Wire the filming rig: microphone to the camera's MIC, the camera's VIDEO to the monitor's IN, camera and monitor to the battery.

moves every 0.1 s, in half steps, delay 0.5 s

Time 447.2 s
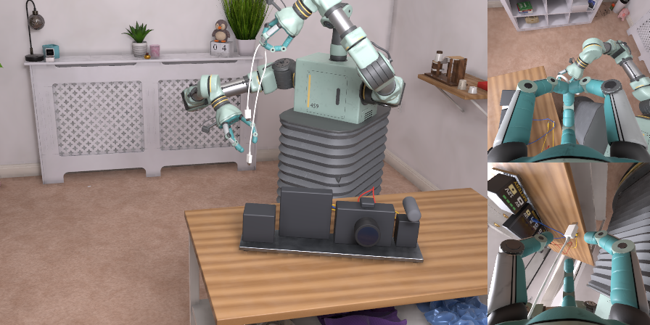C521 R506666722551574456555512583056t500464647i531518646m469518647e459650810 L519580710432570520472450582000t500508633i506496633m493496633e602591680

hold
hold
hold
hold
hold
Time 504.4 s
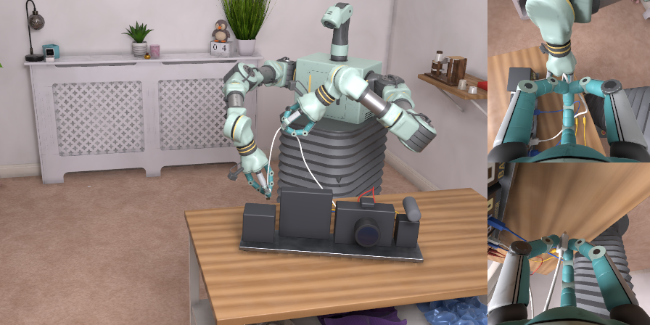C521 R524689680541591510484496599009t500476647i507502648m494502648e503614742 L536637676432571519475453585000t500508633i506496633m494496633e634634667

hold
hold
R500498504496508497500e480514510 L501498502t500485487i481511481m519511481
R499498503492518493500 L501500497t500494493i491506490m509506490e498510501
R497498504488532488500e433514540 L504504494t500505499i503499498m497499498e496514502
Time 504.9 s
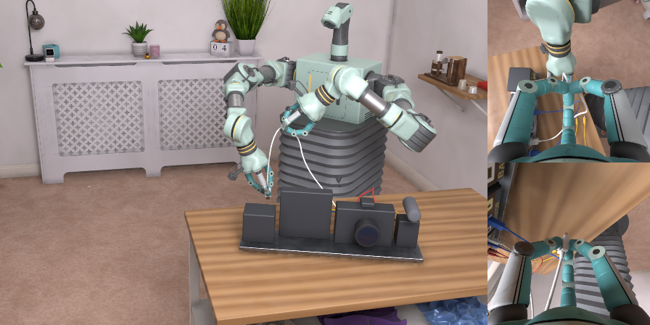C521 R524689680541591510484496599003t500481645i505501647m495501647e503614742 L536637676432571519475453585000t500508633i506496633m494496633e634634667

R496498502484544481500 L505506491t500508500i508496500m492496500e503510501
R498498501480556477500 L507510488t500508501i509495501m491494501e507510501
R500496500475564472500 L509510482499498498500m494496501e507508501
R502496499472570471500 L513514476497496495500t500501500i502499501e509500500
R502496499472574469500 L514514471495492489500e506490499
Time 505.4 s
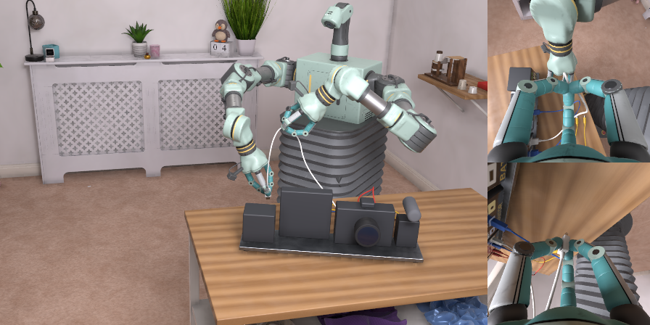C521 R524689680543590505491499600003t500481645i505501647m495501647e498615745 L536637676432571519475453585000t500509632i506496632m493497632e634635667

R502498499472574469500 L517518463491486482500m501500500
R504498498471574468500 L520520454488480475500
R503498496469568473500 L524526441483472466500
R506500495465558479500 L530528429480466459500
R505502491461544493500e522456482 L535534418474460452500
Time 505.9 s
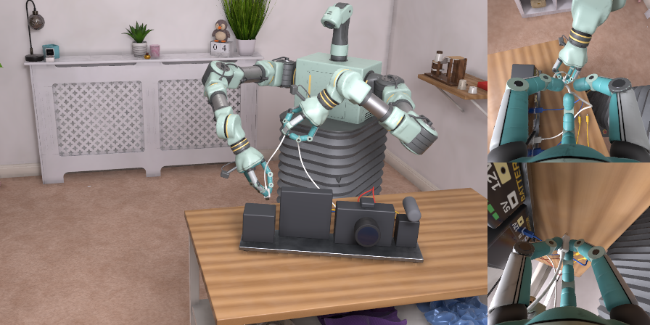C521 R524690679553580471533512594003t500481645i505501647m495501647e480616760 L538640671433572518473454585017t500516633i514492633m485492632e636636667

R505506488456528506500 L540540409469454451500
R504510485452512526500e538486459 L543546403464452451500
R500514482449498541500e529514463 L542548401464452453500
R502516481448488553500e515542472 L536548406466456459500
R501518479447484560500e503562483 L532544415472462465500
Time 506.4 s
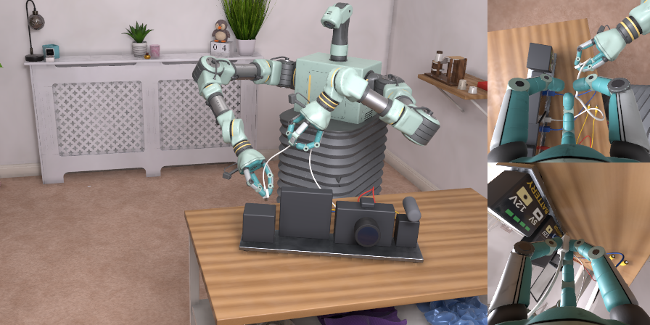C521 R525690676544562435571521567003t500481645i505501647m495501647e475611767 L543646659449586498450472582016t500516633i514492633m486492632e635627667

R503518479446480562500e494584492 L522540431476470474500
R503520479447480564500e487598502 L515534446481478480500e466488503
R503520479449480563500e485606510 L507530461488486488500e477494503
R502520477451482560500e488608512 L501526470492492493500e481500503
R501522475455482553500e494606514 L498522479e480508501
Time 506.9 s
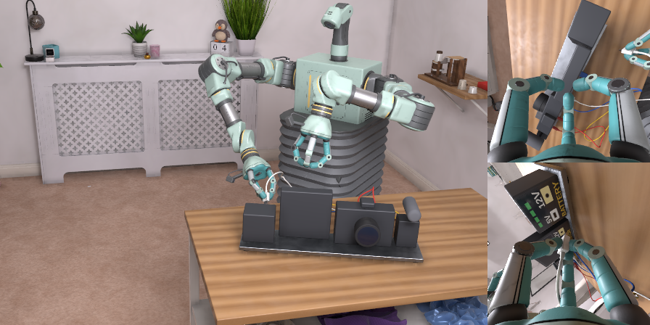C521 R525693672531546417561557554003t500481645i505501647m495501647e480613760 L552656639482593468424508564016t500516633i514492633m486492632e630618667

R499524471459484547500e500604513 L499524485496498497500e485510501
R497524472468486538500e504592512 L500522491e491508500
R496522473475490530500e509580509 L500520496e492504502
R498518479482494522500e511558504 L500514500
R498512483487496515500 L500510500
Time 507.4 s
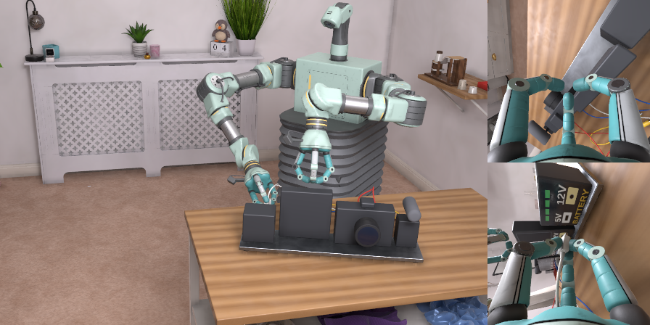C521 R525697667527528408524591535003t500481645i505501647m495501647e478631762 L554663630495591459419520555016t500516633i514492633m486492632e626617668

R499506489
R500502496
hold
hold
L500496504
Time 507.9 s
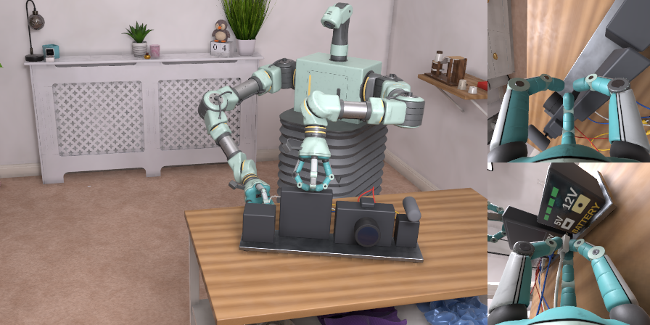C521 R524701661529518406502598519003t500481645i505501647m495501647e479645763 L553667628496591458419521554016t500516633i514492633m486492632e625618668

hold
hold
R501496502
R500496500
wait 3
R499498489496500502500 L495498503t500496500i496502500m503502500
R498498479493498504500 L490500503t500495500i495503500m504503500
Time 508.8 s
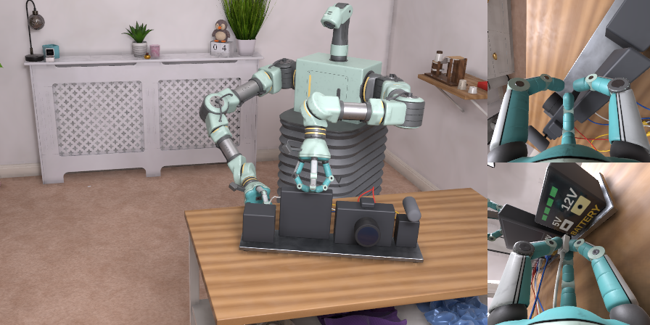C521 R524702661529517406500598518003t500481645i505501647m495501647e479646763 L553667628496591458419521554016t500516633i514492633m486492632e625618668

R498500474490498503500 L484502504t500495500m504503500
R497500477490498503500 L484504504t500495500i495503499m504503500
R498500483 L484502504t500495500i495503499m504502500
R500498487 L484502504t500495500i495503500m504502500
R505498491 L482502504t500496500m505502500
R506496495 L482502504t500497498i497502498m503502498
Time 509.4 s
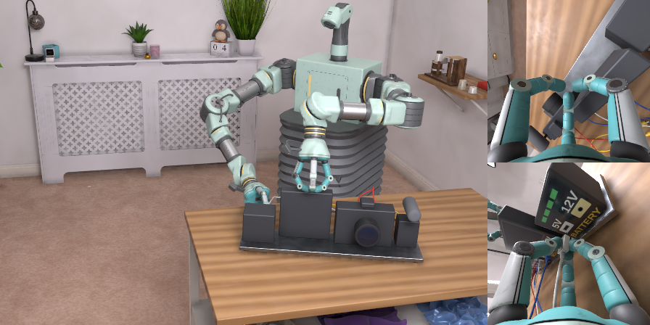C521 R524702658529515406499599516003t500481645i505501647m495501647e481648762 L553667628496591458419521554009t500512633i510494633m489494633e624618668

R509496496 L482502504t500496497i495503496m504503497
R510496497 L484502504m504503496
R512496496 L484502504
R510494497 L484502504
R507494496 L484502504
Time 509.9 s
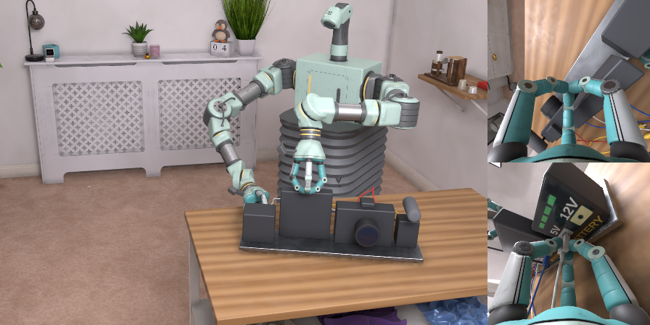C521 R524702655530512405498599513003t500481645i505501647m495501647e483650760 L549669629496591458419521554000t500507634i506496634m493496634e620619668

R503494496 L486502503
R500496496498498501500 L484502504
R497496495 L486502503
L490502503
hold
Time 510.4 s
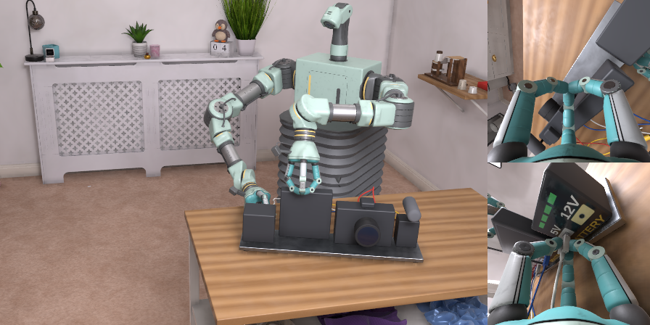C521 R525702654529512405499599512003t500481645i505502647m495501647e483651760 L545669629496591458419521554000t500507634i506496634m493496633e617619669

hold
hold
hold
hold
L500498500
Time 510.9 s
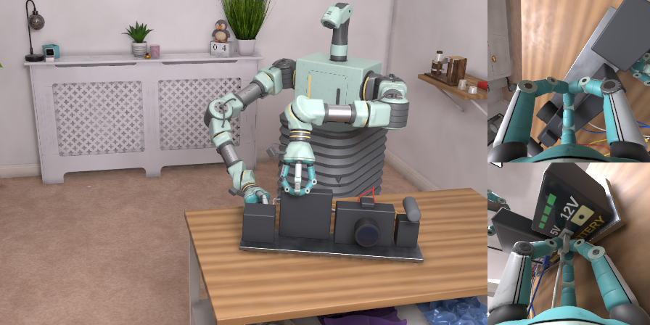C521 R524702654530512405498599512003t500482644i504502647m495502647e484651760 L543670629496591458419521554000t500507634i506496634m493496633e614620669

L502498499
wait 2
R502494495 L503506501
R501494493 L503516501
L501528502
R502494490 L501536502
R500492487504500500500 L501536502
R499492480506500499500 L503538505t500490493i488508490m511507491
R497490475511500499500 L504536507t500486489i481512482m517512484
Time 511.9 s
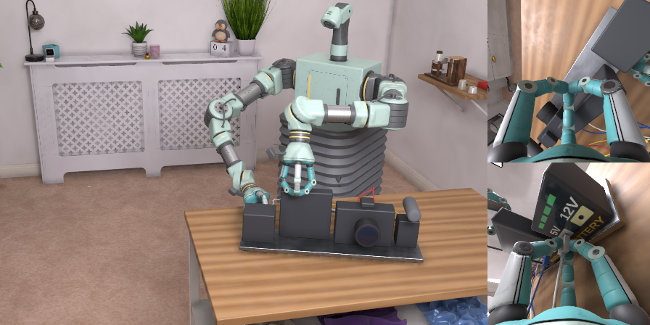C521 R524702654530512405498599512003t500482644i504502647m495502647e484651760 L543671629496591458419521554000t500507634i506496634m493496633e614620669

R496490469513500498500 Lt500484486i478514477m520514479
R496490464513502498500
R496490469511502499500
R496492469 Li478513479m519514480
R497492470504502500500
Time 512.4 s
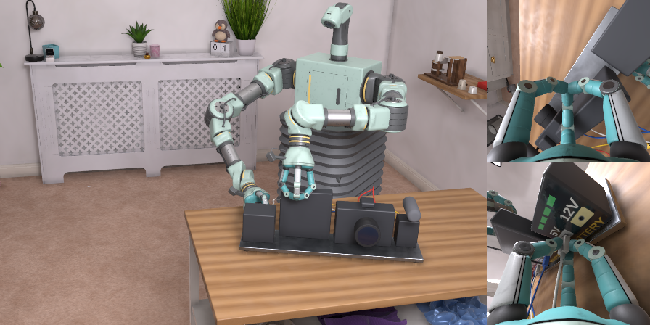C521 R524702654531513406498599514002t500482644i504502647m495502647e484650759 L542674628495590458418520554000t500505633i506496633m495494632e614622669

Rt500530480
hold
R496494473t500529481
hold
R496494478 L504528509
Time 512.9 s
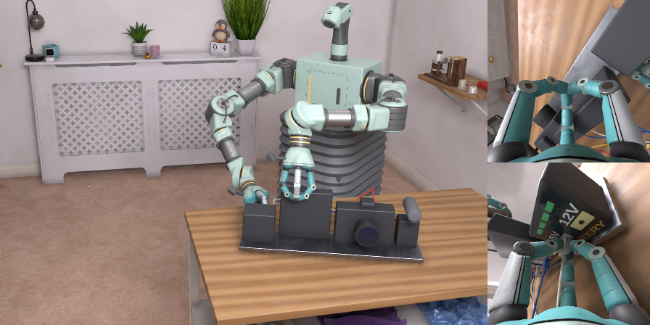C521 R524702652531519407499598520002t500483643i504503647m495503647e485647758 L542674628495591458418520554000t500504632i506496633m496494632e614623669

R497494486 L504518509
R497494495 L504504509
R500494504 L504488509
R500494509 L504476509
L504466509
L504464507
L503474505
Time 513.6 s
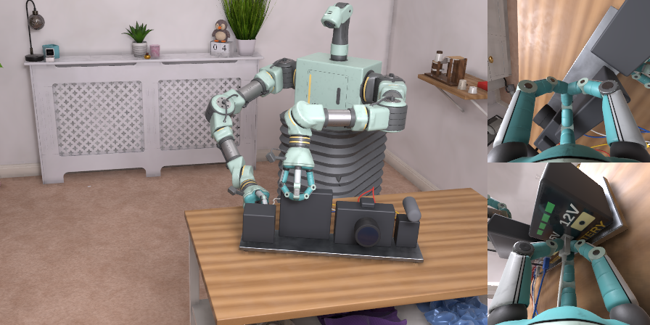C521 R524702652531520407499598521002t500484643i504503647m495503647e484647758 L542674628495591459418520554000t500504632i506496633m496494632e614622669

hold
hold
hold
hold
Lt500486488i480512481m518513482
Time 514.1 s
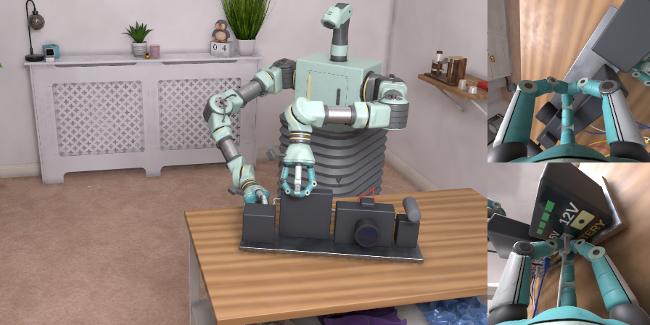C521 R524702652530520407499598521002t500483643i505503647m496503647e483646758 L543670629496591458419521554000t500504632i506496633m495495632e615619669

L500496504t500490492i485509487m512510488
R499494507 L498494505t500495495i490506492m507508493
Lt500499498i495502497m502504497
Rt500530480 Lt500500499i497500498m500502499
Lm501501498
hold
Lm502502498
R500496504
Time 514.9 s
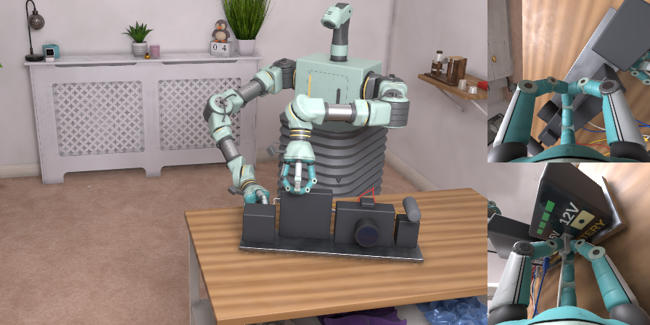C521 R524702652530521407499598521002t500483643i505503647m496503647e483646758 L543669629496591458419521554000t500506633i506497633m495496632e615618669

hold
hold
hold
R502496504
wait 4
Re500518504
Re494538519 Lm503502498
Re489558532
Re490568538
Re496572538
Re500570536
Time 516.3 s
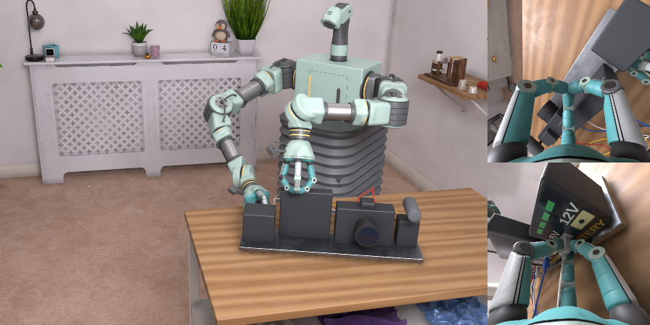C521 R524702652530520407499598521002t500483643i505503647m496503647e483646758 L543669629496591458419521554000t500507633i506495633m493495632e614618669

Re505568533
Re508562530
R499496503e511556526
Re512548521 Li496502497
Re512542516
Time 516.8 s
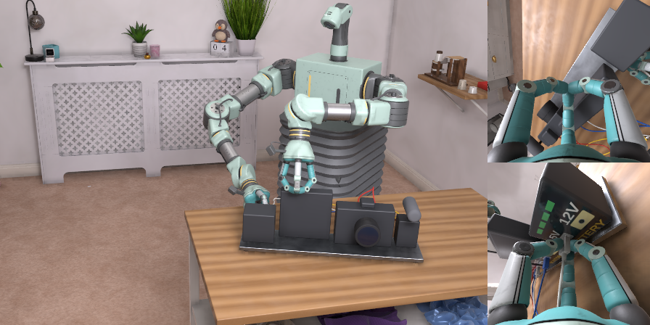C521 R524702652530520407499598521002t500483643i505503647m496503647e481657765 L543669629496591458419521554000t500507633i506495633m493495632e614618669

Re513536513 L501498502
Re512532512
hold
Re511524508
hold
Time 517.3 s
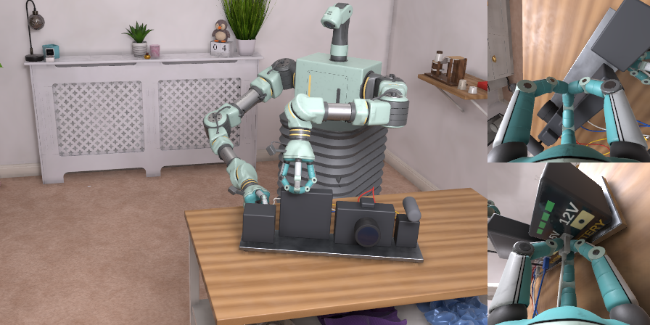C521 R524702652530520407499598521002t500483643i505503647m496503647e483666770 L543669629496591458419521554000t500507633i506496633m493495632e614618669

Re510522506
hold
Re511518504
hold
hold
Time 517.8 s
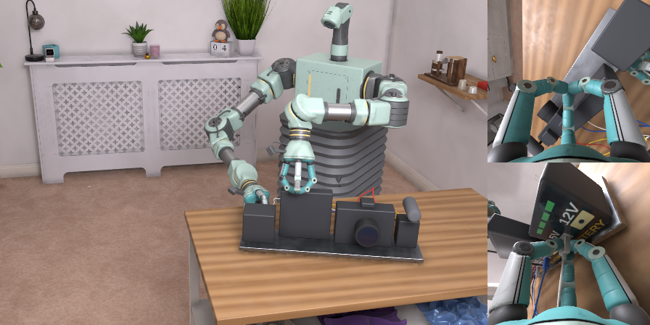C521 R524702652530520407499598521002t500483643i505503647m496503647e484671772 L543669629496591458419521554000t500507633i506496633m493495632e614618669

Re508512503
hold
Re510516502
hold
R500496504t500525484i464479460m536479459 Lt500500499i498501498m502501499
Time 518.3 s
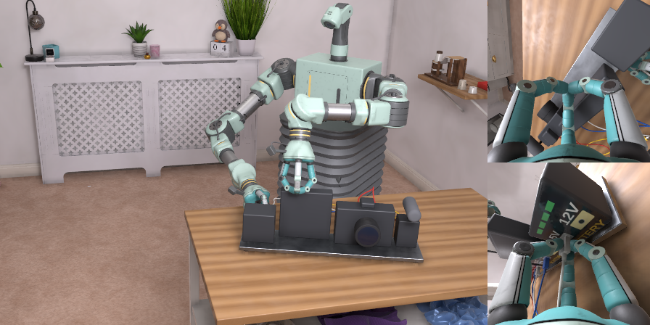C521 R524702652530520407499598521002t500483643i505503647m496503647e485674773 L543669629496591458419521554000t500507633i506496633m493495632e614618669

R500494504502500499500t500508495i487492485m514492484 L501494502t500506500i504497499m496498500
Rt500488502i517510498m483509498 L500490500t500513501i510494500m491495501
R500492504504500500500t500482503i526515500m474515500e496488496 L500486500t500513500i511493500m490494500
R501492506507500501500t500480504m475514502e493486495 L499482498t500508500
R504494507509500500500t500489502m484509502e491480491 L499480498i504498500m496498500
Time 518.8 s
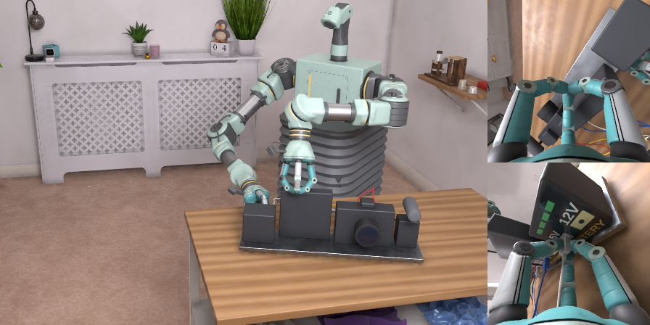C521 R524702652530520407499598521002t500483643i505503647m496503647e486676774 L543669629496591458419521554000t500507633i506496633m493495632e614618669

R502494508511500499500t500493501e488476493 L500480496
R501494515511500499500t500495501m498501500 L501478493t500499500
R496490529513500498500 L503478496i500501500
R491484545513500496500t500500501 L505478502501504497500i499501500m500501500
R481476565516502492500t500502500 L512478512502510495500
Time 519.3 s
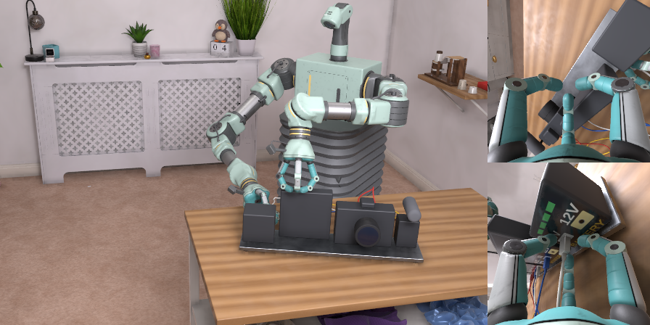C521 R524701653530523407499597524048t500467646i527516646m473516646e485675774 L542667629496591458419521554025t500521633i517489633m484490632e614617670

R467468583519504488500t500503499 L520478519503518492500
R456460600522506487500 L534478532505528488500
R447450613527506482500t500501500 L547480546508540485500
R443444624530508479500 L562484563513552480500
R445440632532508475500 L574486577514564478500
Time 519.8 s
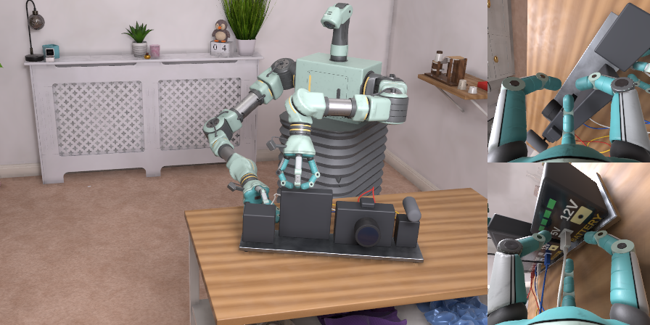C521 R523700657530529409501595531057t500461647i531518646m469518647e480670777 L543664628496591458419521555024t500520633i518490633m483490632e614615670

R451440636534510474500e434396602 L585490587517574476500
R459438638533510472500 L592494595516580474500
R464440638534510474500 L596498600518584473500
R468438638533510472500 L597502601519586475500
R468438638534510474500 L596512600521588474500
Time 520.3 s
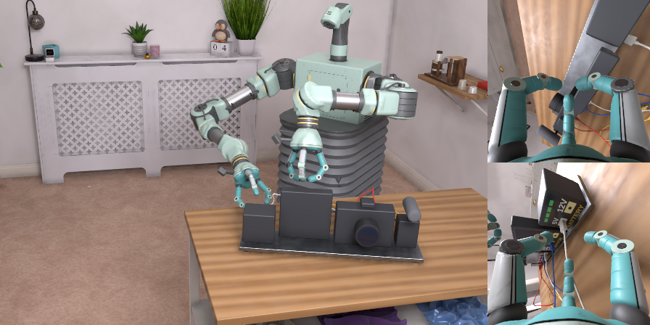C521 R514692677530540414512588546056t500464647i531518646m469518647e465656793 L550661635495593463436525573024t500520633i517490633m483490632e625610669

R467438637534510474500 L594524596521588479500
R465438638534510474500 L590542592522588480500e572522507
R466440635533510472500 L585558587521588483500
R470442629531508473500 L577566578520584486500
R474446618529506477500 L566568570517578489500
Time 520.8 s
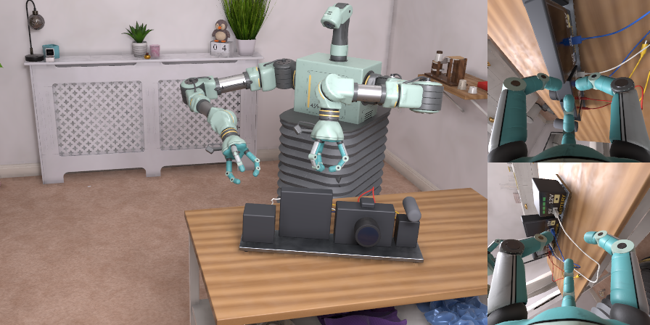C521 R505681704533553422531572562056t500464647i531518646m469518647e456636815 L568660654495597477488523597024t500520633i517490633m483490632e643606669

R478454600523506480500 L555560557516566492500
R481462579519504484500 L543550546513552496500
R488474553514502488500 L531534531510536497500
R495484529 L518520518
hold
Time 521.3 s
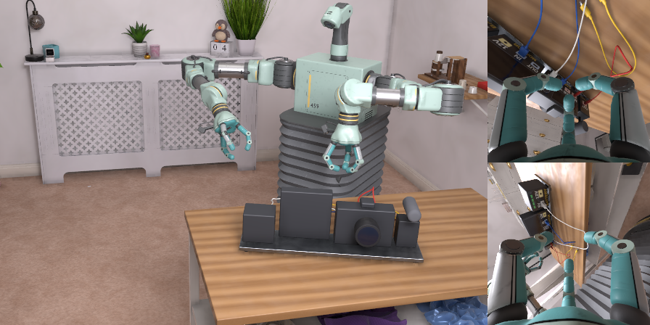C521 R499671731537563432547550573056t500464647i531518646m469518647e457624840 L585670671498600492547508588024t500520633i517490633m483490632e657611671

R500496504
hold
hold
hold
hold
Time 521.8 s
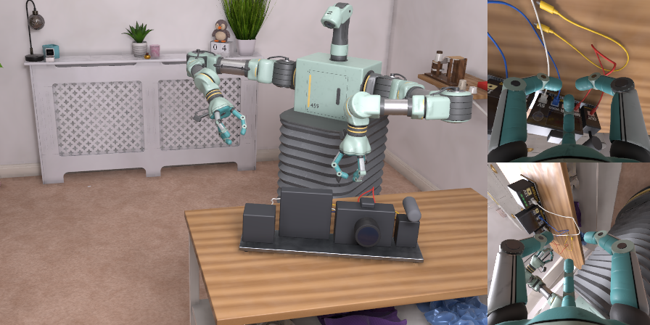C521 R496665744542567438552538576056t500464647i531518646m469518647e459623849 L592678679499600500571501571024t500520633i517490633m483490632e662615672

L502498499
R500500500
hold
hold
R503498501 L503498501
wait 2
B500500501
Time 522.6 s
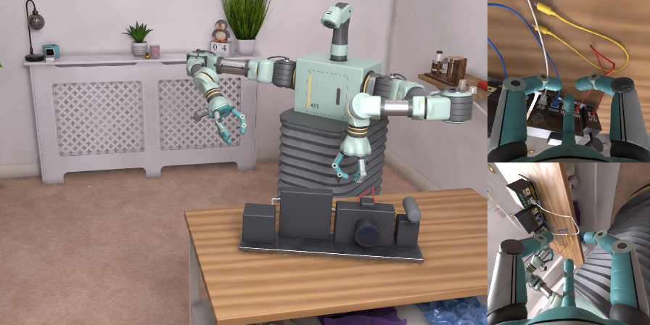C521 R496665744542567439552537577056t500464647i531518646m469518647e459623849 L592679679499600500571501571024t500520633i517490633m483490632e662615672

B499498510
B497495525
B495491542
B494487556
B493485567
B492483574
B491483576
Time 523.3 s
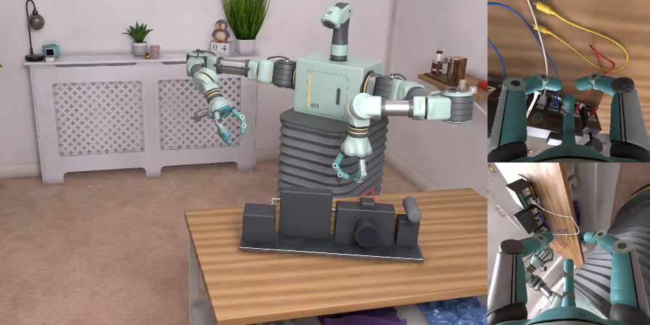C521 R496665742543567439551537577056t500464647i531518646m469518647e458623846 L594679679499600500570501572024t500520633i517490633m483490632e666615674

B492484573
B493486565
B494488554
B495491540
B498495523
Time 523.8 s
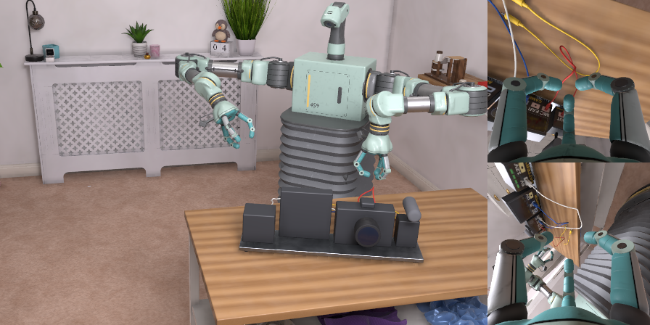C521 R507665729555567450534537586056t500464647i531518646m469518647e446623821 L615679687499600500553501585024t500520633i517490633m483490632e687615700

hold
hold
hold
hold
hold
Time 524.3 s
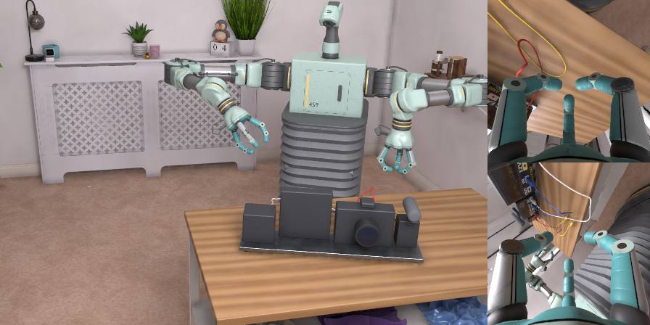C521 R518665719564567461516537591056t500464647i531518646m469518647e442623800 L632679699499600499536501593024t500520633i517490633m483490632e700615722

hold
hold
hold
L499518498
L498542496
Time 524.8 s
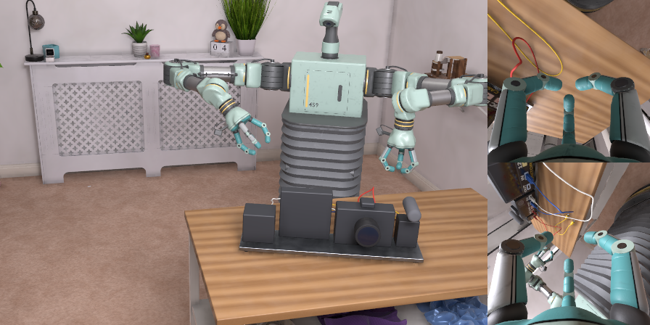C521 R518665719564567462516537591056t500464647i531518646m469518647e442623800 L633679699499600500535501594024t500520633i517490633m483490632e700615722

L494578492
L489602487
L479616486
L471618486500500500500
L464604491
L463586494
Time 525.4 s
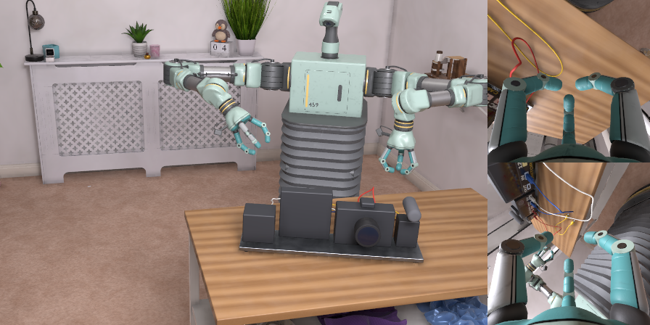C521 R518665719564567462516537591056t500464647i531518646m469518647e442623800 L633682699499600500535500594024t500520633i517490633m483490632e699618721

L473564500500500500500
L485548501
L496534502
L500522500
L500512500
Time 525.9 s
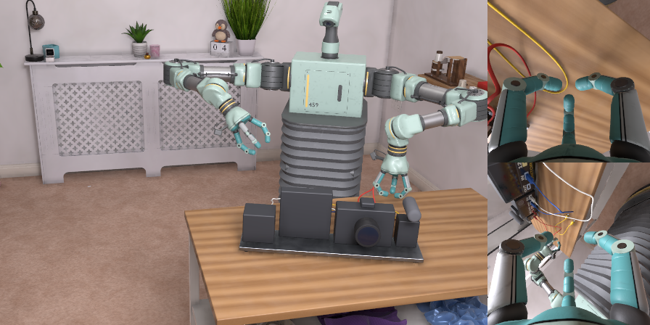C521 R518665719564567462516537591056t500464647i531518646m469518647e442623800 L628704696500600500535500594024t500520633i517490633m483490632e693629716

hold
L501502502
hold
Li501500501m500499501
hold
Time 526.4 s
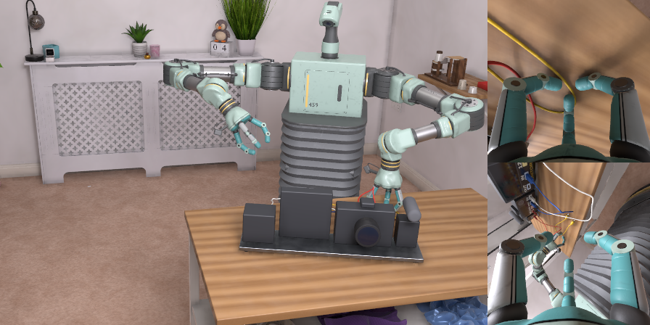C521 R518665719564567462516537591056t500464647i531518646m469518647e442623800 L625713696500600500535500594024t500520633i517490632m483490632e690634714

Lt500496501i496502501m504502501
hold
L501500502t500496500i496502500m504502500
Lt500496500i496503500m505502500
Lt500496500i496503500
Lt500496500i496502500m504502500
L502502504t500496500i496502500m504502500
Lt500496500i496502500m504502500
